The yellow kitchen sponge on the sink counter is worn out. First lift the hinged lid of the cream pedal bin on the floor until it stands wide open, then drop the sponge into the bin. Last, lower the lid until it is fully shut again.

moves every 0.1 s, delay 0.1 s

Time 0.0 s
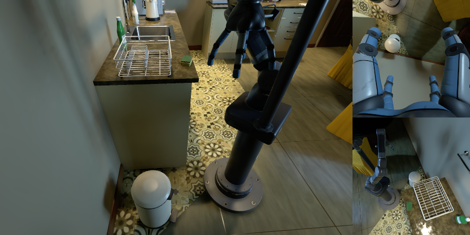C541 R547553374506599488464491407150t500414647i586500647m500586647r414500647e565538458

hold
R498507497499500502500t500506500i494500500m500494500r506500500
R495519493497501506500t500512500i489500500m500489500r511500500
R491535489495502511500i489500500m500489500r511500500
R487548486493502515500t500509499i490500499m500490499r510500499e487516524
R485558484492502517500t500506500i489500500m500489500r511500500e485519525
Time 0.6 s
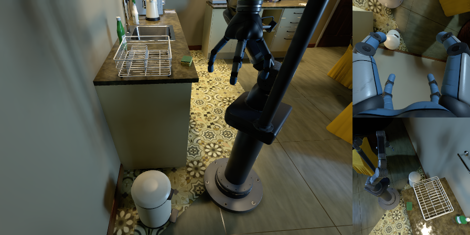C541 R545561372498599485463485408133t500426647i575500647m500575647r425500647e564538461

R483563483492502517500t500505500i489500500m500489500r511500500
R484565485492502516500t500506500i495500500m500495500r505500500
R483566487493502514500t500507500i496500500m500496500r504500500
R483566489494501512500t500499500
R484567491495501511500t500505501i484500500m500484500r516500500
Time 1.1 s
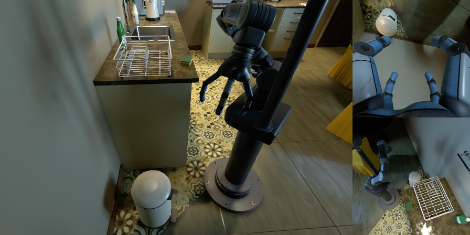C541 R537587365474593475466467412113t500435647i564500647m500564647r436500647e560545470

R484568494496501509500t500499500i498500500m500498500r502500500
R484568496497501508500t500503500i497500500m500497500r503500500
R484568498498500506500t500502500i506500500m500506500r494500500
R484568500499500505500t500503500
R485568502500500504500e493503489
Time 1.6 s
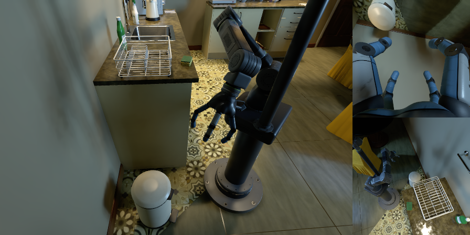C541 R529616362463588471470459414106t500437647i559500647m500559647r441500647e557548472

R485568504501500503500e492504485
R485568506502499503500e488508483
R485568508503499502500e483515483
R486568509504499502500e480521483
R486567510505499501500e478526482
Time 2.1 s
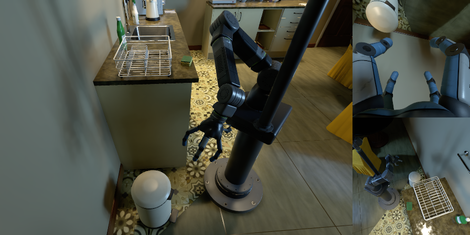C541 R523644364459587473472460413107t500438647i561500647m500561647r439500647e553551466

R486567511506499502500e477529482
R486567511507499502500e477533481
R487567512507498503500e478536480
R487567513508498503500e479538480
R488567514509498504500e481540478
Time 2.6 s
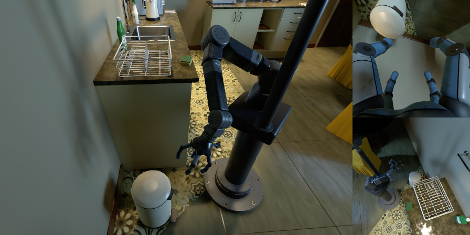C541 R517673369457588480475467409107t500438647i561500647m500561647r439500647e543564458

R488568514509498505500e483542476
R488568514510498506500e485545474
R488568513510498507500e487547472
R489568512511498509500e490550470
R489568512511498510500e494553468
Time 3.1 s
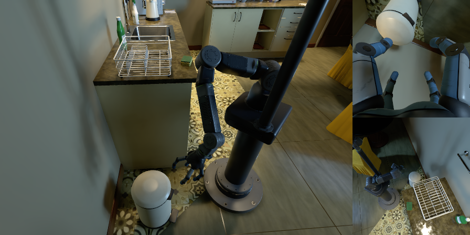C541 R511701375451587491480479404107t500438647i561500647m500561647r439500647e536582448

R489568512512498512500e498556465
R489568511512498514500e503559463
R490568510512497515500e508562461
R490566509512497516500e514565461
R491557507510497515500
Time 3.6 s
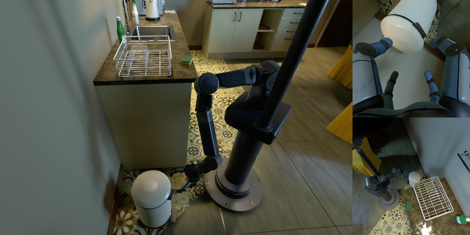C541 R506730380436577503486492401107t500438647i561500647m500561647r439500647e535606434

R493545505508498513500
R496529503505499509500
R498515501
R499506501501500502500
hold
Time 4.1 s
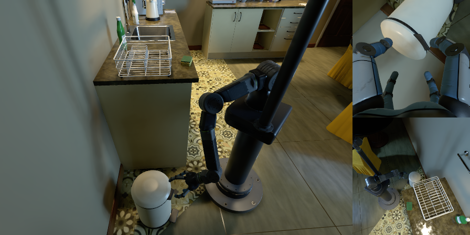C541 R503745382425566509489500401107t500438647i561500647m500561647r439500647e541624423

R500500500
hold
R499502500
R496509500500500502500
R491518501501500504500
R484528501
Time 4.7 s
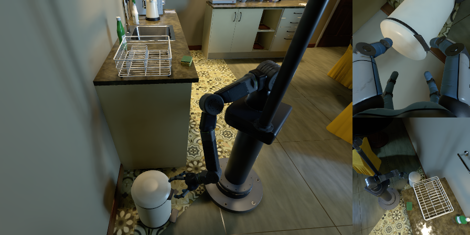C541 R502746382424565509488500401107t500438647i561500647m500561647r439500647e542626422

R478533502
R473529504
R473521504
R473511503e506508495
R477505502e503502495
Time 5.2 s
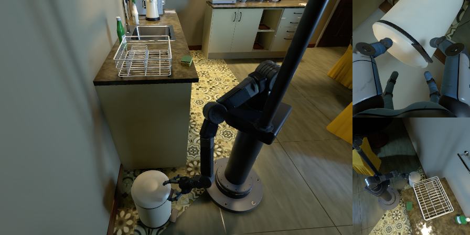C541 R493758383423563510488501401107t500438647i561500647m500561647r439500647e547637420

R483499501
R489495501
R494488501
R497482501
R497474501
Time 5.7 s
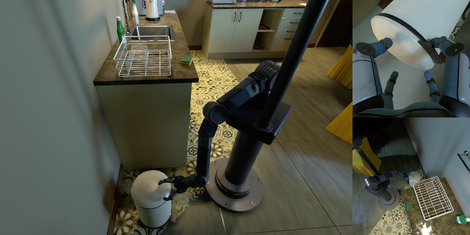C541 R487756384423563509489500401107t500438647i562500647m500561647r439500647e548636419

R496466501
R493456502
R490449503500499500500
R485442504500497500500i498500500e481446517
R480440505500496499500
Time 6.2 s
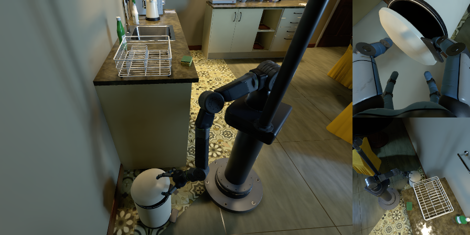C541 R484740385423563509489500401107t500438647i564500647m500561647r439500647e541622421

R475439506500495499500i497500500
R470440508500495499500
R465443510500495500500i496500500
R461446511500495500500i496500499e497454523
R457450512500494500500i495500499e499461524
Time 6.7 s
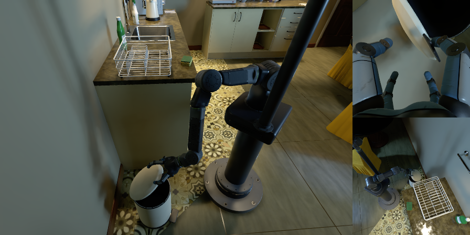C541 R473715387423563503496500400107t500439647i563500647m500561647r439500647e536598429

R453453514500494500500
R449458515500494500500
R445463516500495500500
R443469516500495499500e500489513
R443474516500495499500i498500501
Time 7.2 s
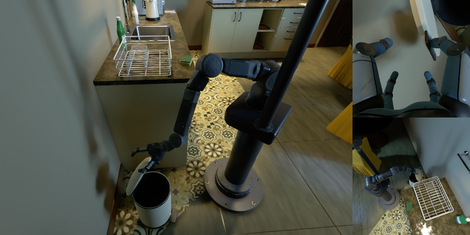C541 R452697393423564497504500400107t500439647i561500646m500561647r439500647e536584438

R445479516500495500500
R450485515500495500500
R457491513500496500500
R464494510500496500500i499500501
R474497507e499511490
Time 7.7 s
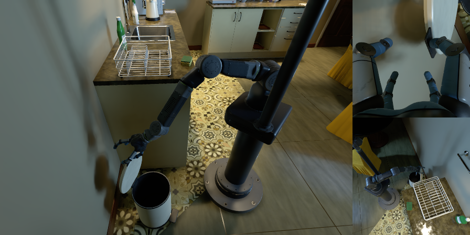C541 R431689399424564492511500401107t500438647i560500647m500561647r439500647e536586439

R482498505i501500500e500508490
R490499503e501504492
Re500502496
Ri501500500
hold
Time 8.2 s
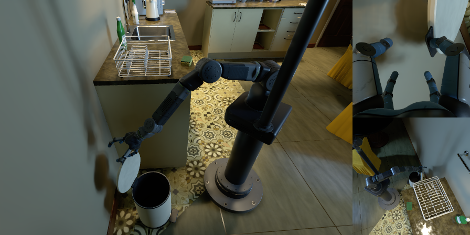C541 R425689401424564490513500401107t500438647i561500647m500561647r439500647e535589436

Ri501500500
hold
R506496503499498499500
R516489509499495496500
R529480518499492493500
R541472525499489491500
R549467529498488490500
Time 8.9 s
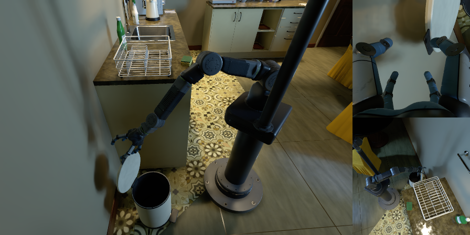C541 R431685405428568485519499402107t500438647i562500647m500561647r439500647e536582441

R553464531498487490500
R555462531498487490500
R555462531499488490500
R555461530500489491500
R554461529500490491500
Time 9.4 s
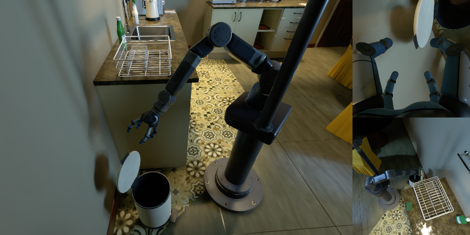C541 R453670417441576472535493407107t500438647i562500647m500561647r439500647e546559460

R554460529501491492500
R554460530501492493500
R553459529502493493500
R553459530503494493500
R552458529504496494500
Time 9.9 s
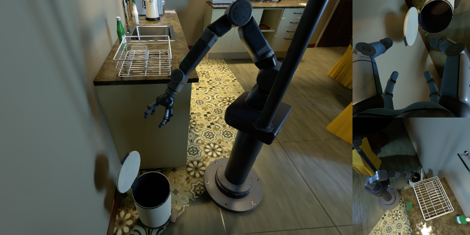C541 R476653429453582468545491411107t500438647i562500647m500561647r439500647e566539468

R551458530505498494500e560463479
R550458531506499494500e562467472
R549457532506500495500
R549457534507502496500
R548457535508504496500
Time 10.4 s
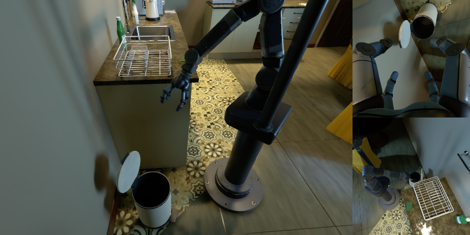C541 R497636442460587473546494412107t500438647i562500647m500561647r439500647e591524460

R545458538509506497500
R543458541509508497500
R540460544509509498500
R537461548509511499500
R533464553509513500500
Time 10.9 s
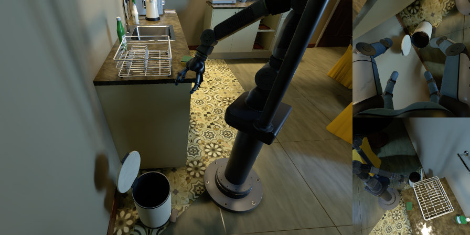C541 R515619459461591488537504407107t500438647i562500647m500561647r439500647e616520443

R529467557508515502500
R524471561507516503500
R519476564505516503500
R513480567503516504500
R508485570501516504500
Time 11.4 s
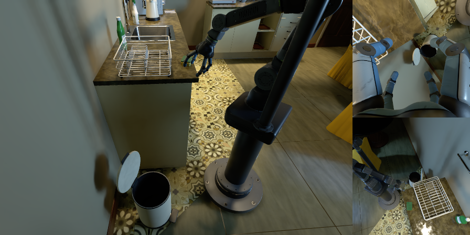C541 R526606484457590506516514402107t500438647i562500647m500561647r439500647e627522433

R504489571500516505500
R500493572498515505500
R497497572496514505500
R494500573495513504500
R492502572494513504500
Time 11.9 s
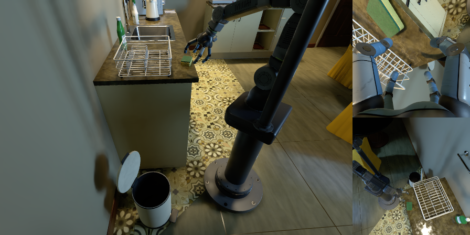C541 R527602514453587513494512401107t500438647i562500647m500561647r439500647e619520442

R491504570493512503500
R491505561493510503500
R491505549494508502500
R494504532496505502500
hold
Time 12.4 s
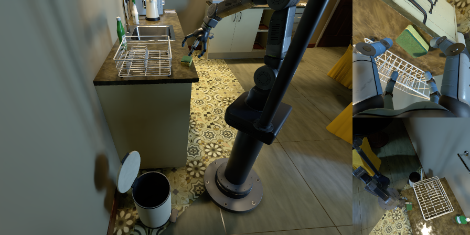C541 R523604540452587512479501402107t500438647i562500647m500561647r439500647e606521461

R499501506
hold
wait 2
Rt500493500i487500500m500507500r510500500
Ri486500501
Ri493500503
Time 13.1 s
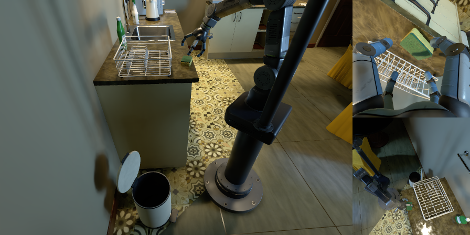C541 R523604543451587512477500403109t500437647i560500647m500562647r440500647e604522465

Ri483500498
Ri483500498
Ri483500498
Ri484500496
Ri484500495
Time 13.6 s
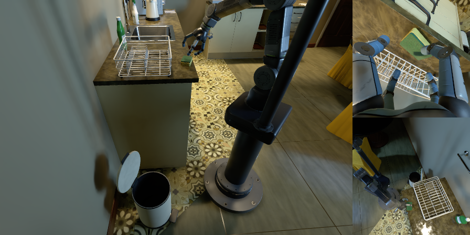C541 R523604543451587512477500403120t500432647i537500646m500568647r448500647e604522465

Ri484500495
Ri485500494
Ri486500493
Ri486500492
Ri487500491
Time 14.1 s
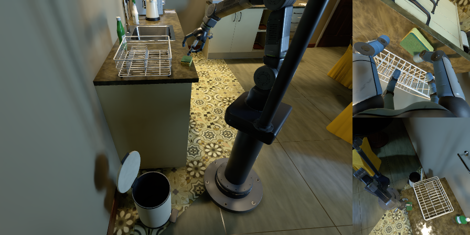C541 R523604543451587512477500403120t500432647i515500639m500568647r448500647e604522465

Ri487500491
R497506500i488500490
R492518499i489500490
R488530498i489500489
R487538498i490500489
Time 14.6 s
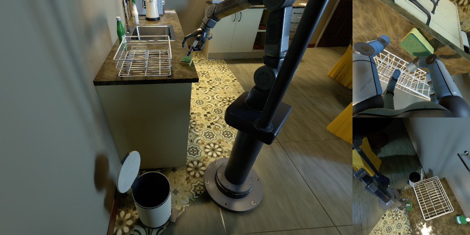C541 R522606543451587512477500403120t500432647i496500625m500568647r448500647e604522466

R490538499i491500488
R494535500i492500488
R497525500i493500488
Ri493500487
R499506500i495500489
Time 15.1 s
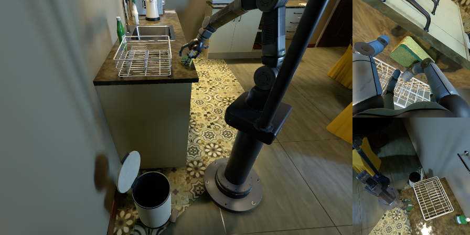C541 R518621542451587511477500403120t500432647i483500609m500568647r448500647e599524471

R500502500i498500491
Ri500500493
hold
Rt500516500m500490500
Rt500529500m500483501
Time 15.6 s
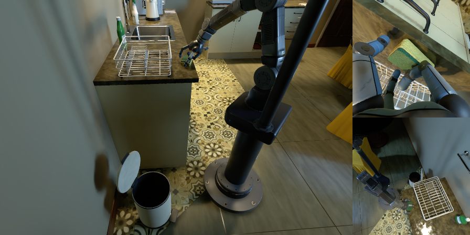C541 R518622542451587512477500403120t500432647i480500595m500568647r448500647e599524472

Rm500483500
Rm500483499
Rt500507499m500484499
Rm500485499
hold
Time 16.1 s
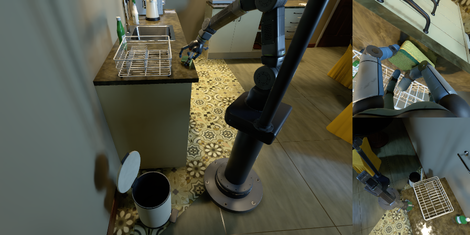C541 R518622542451587512477500403079t500457648i480500594m500551647r448500647e599524472

Rm500490499
hold
hold
R500493500
R500485500
R500473500
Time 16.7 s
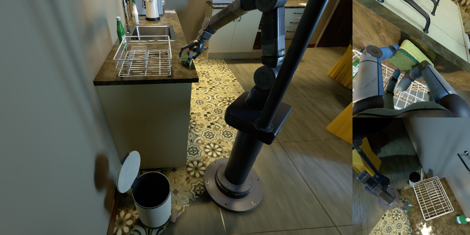C541 R518621542451587512477500403073t500457647i480500594m500546647r448500647e599524472

R500466500
R500471500
hold
hold
hold
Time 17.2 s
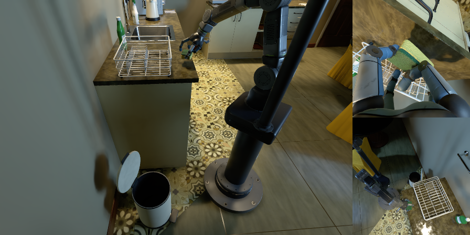C541 R518611542451587512477500403073t500457647i480500594m500546647r448500647e601523468

hold
R504498488501499500500
R508495473502497499500
R512492455504496498500
R514491443505495498500
R514491435505494497500
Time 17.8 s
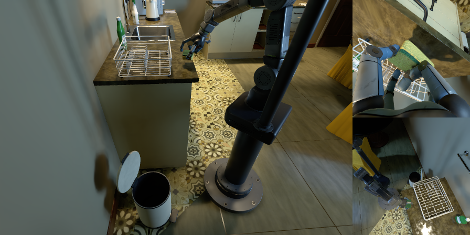C541 R520609535452587512480502402073t500457647i480500594m500546647r448500647e605521462

R512492431504493497500
R510494429502492497500
R506496428500491497500
R502499429499490496500e524504467
R497502429498489496500
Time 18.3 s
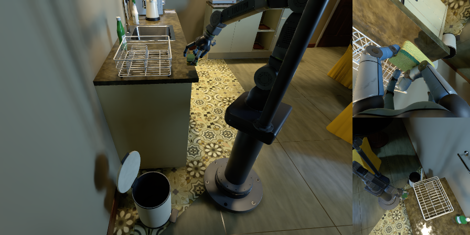C541 R525606506453588512490508401073t500457647i480500594m500546647r448500647e619520443

R492508431496489496500
R488513432494489497500
R483519435493489497500
R479525437492489498500
R475531442492490498500
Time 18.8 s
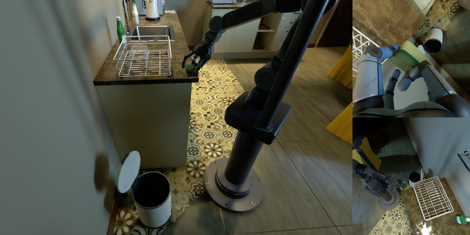C541 R521610477457590501505503400073t500457647i480500594m500546647r448500647e624521437

R473535445492491499500
R472540449492492500500
R471544453492492500500
R471548457493493501500
R471551459494495501500
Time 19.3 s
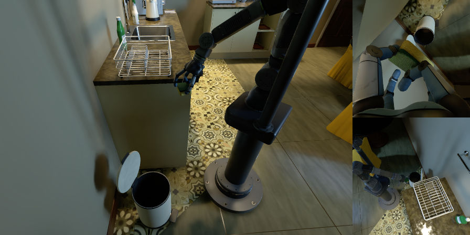C541 R510625454460590485519492402073t500457647i480500594m500546647r448500647e611520447

R471553461495496501500
R471555463495497501500
R472556465496497502500
R473558467497498502500
R475559469498499502500
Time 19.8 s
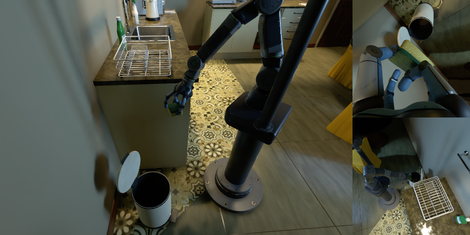C541 R498647437460588475525485404073t500457647i480500594m500546647r448500647e586526460

R475560470498499502500
R476561471499500502500
R477562471
R478562472500501502500
R479563473501501502500
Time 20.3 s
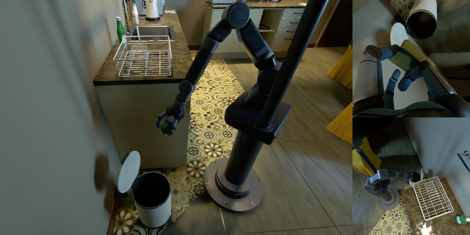C541 R487672424459587473527483405073t500457647i480500594m500546647r448500647e560543465

R480563474501502502500
R480564473502502502500
R481564474503503502500e466559476
R482564473503503503500e471560472
R483565475503503503500e476561469
